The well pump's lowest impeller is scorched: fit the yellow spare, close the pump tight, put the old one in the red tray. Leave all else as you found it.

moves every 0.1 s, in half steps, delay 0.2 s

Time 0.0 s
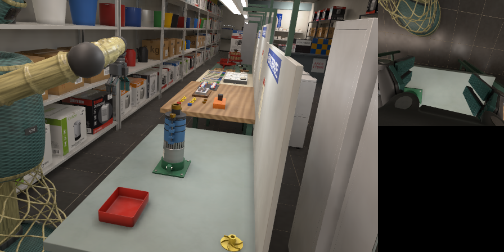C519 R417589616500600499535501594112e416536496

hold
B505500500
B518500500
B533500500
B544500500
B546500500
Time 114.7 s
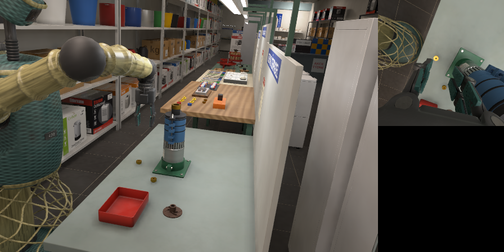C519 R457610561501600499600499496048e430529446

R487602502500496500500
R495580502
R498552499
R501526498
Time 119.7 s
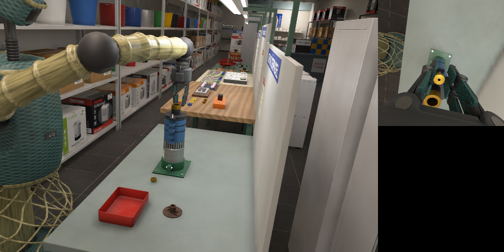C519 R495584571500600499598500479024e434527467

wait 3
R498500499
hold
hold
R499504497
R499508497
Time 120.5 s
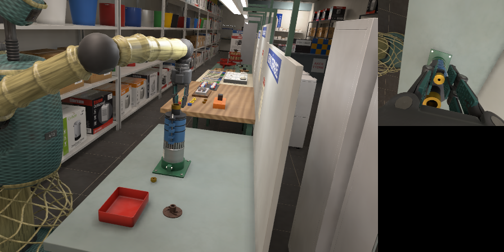C519 R495585571500600499598500479024e434527467

R499510497
R499506497500502500510
R499504497500502500505
hold
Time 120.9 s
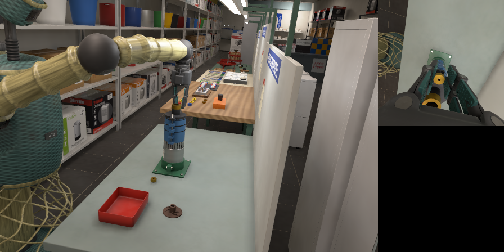C519 R495586571500600499598500480024e435528467

hold
R500500504
R495504513
R488506514
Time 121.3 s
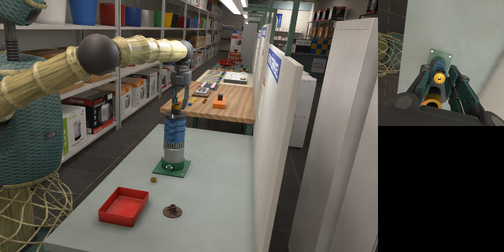C519 R495587571500600500598500479030e435528466

R485506482
R483504453
R495500456
R517500482499500502500
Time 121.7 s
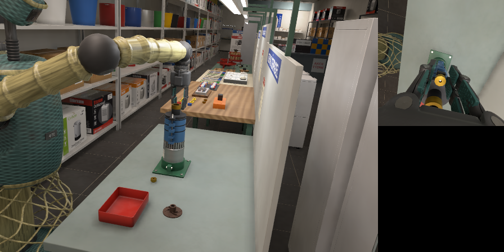C519 R494588571501600499598499479031e434528466

R524502527
R519502556
R500502546
R484502516
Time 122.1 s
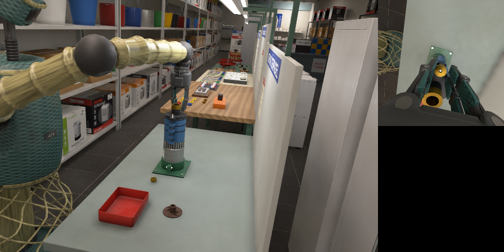C519 R495588568500600499598500479030e435529464

R476500473
R481496444
R494496453
R516496484
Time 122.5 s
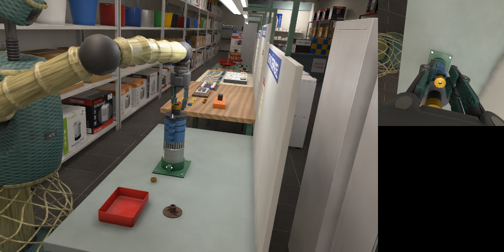C519 R494588571501600499598499479031e435528466

R524498527
R519502556
R500502546
R484502516
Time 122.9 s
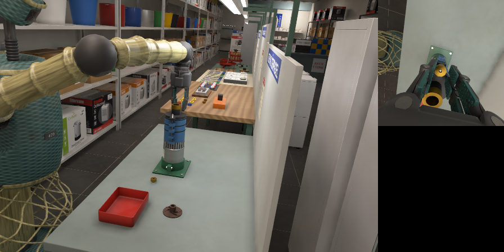C519 R495588568500600499598500479030e435529464

R476500473
R480498445
R496498454
R516498484
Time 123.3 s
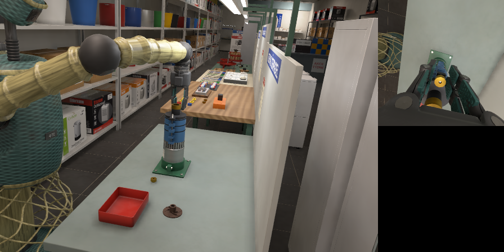C519 R494588571501600499598499479032e435528466

R524500527
R519502556
R501502547
R484502516
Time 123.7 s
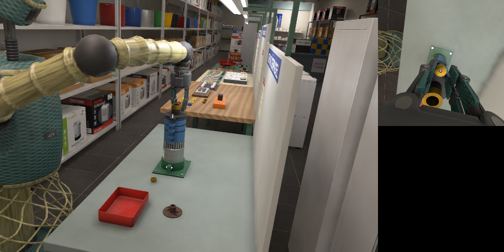C519 R495588568500600499598500479030e435529464

R475498472
R480496445
R495496456
R516496484
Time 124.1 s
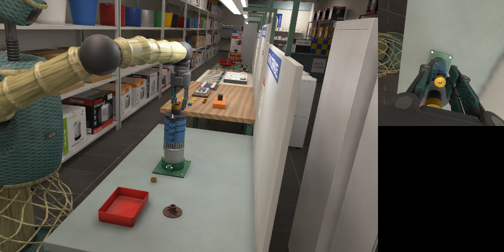C519 R494588571501600499598499479032e435528466

R524500527
R517504555
R500502546
R484502516
